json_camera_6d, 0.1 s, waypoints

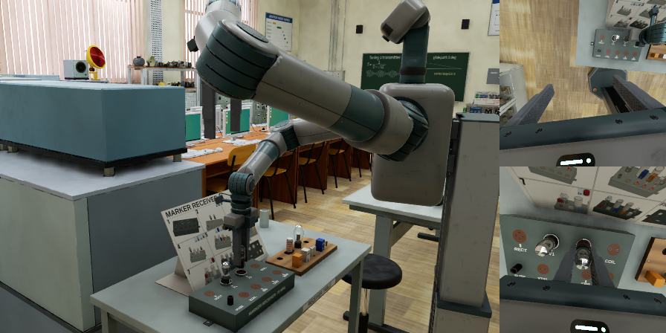R -29 307 1399, -1 98 22, 58 -17 79, 28. L -62 -86 997, -2 98 21, 37 -19 91, 128. Base. Camera 709, 2 -98 -21
{"right": {"position": [-0.029, 0.307, 1.399], "rotation": [-0.811, -0.137, 0.568, 0.584, -0.167, 0.794], "gripper": 0.028}, "left": {"position": [-0.062, -0.086, 0.997], "rotation": [-0.927, -0.094, 0.362, 0.374, -0.193, 0.907], "gripper": 0.128}, "base": [0.000, 0.000, 0.000]}

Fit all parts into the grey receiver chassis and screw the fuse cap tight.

{"right": {"position": [-0.027, 0.307, 1.401], "rotation": [-0.816, -0.137, 0.561, 0.577, -0.162, 0.800], "gripper": 0.017}, "left": {"position": [-0.062, -0.087, 0.998], "rotation": [-0.927, -0.095, 0.362, 0.374, -0.192, 0.907], "gripper": 0.128}, "base": [0.000, 0.000, 0.000]}
